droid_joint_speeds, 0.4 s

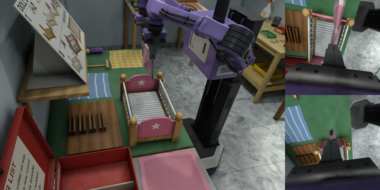R joints 122 37 86 108 -20 -119 27, 409 -90 305, 0 0 -100, -100 7 0, 3. L joints 135 36 70 107 92 108 -65, 424 103 305, 1 0 -100, -100 7 -1, 3. Torso joints 674. Base. Camera 734 933 793, -24 -73 -63, -96 27 5

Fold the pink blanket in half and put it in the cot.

[0.02, -0.37, 0.00, -0.19, -0.02, 0.13, 0.08, 1.00, 0.14, 0.36, -0.16, 0.18, -0.11, 0.11, -0.24, 0.94, 0.000, 0.000, 0.000, 0.000]
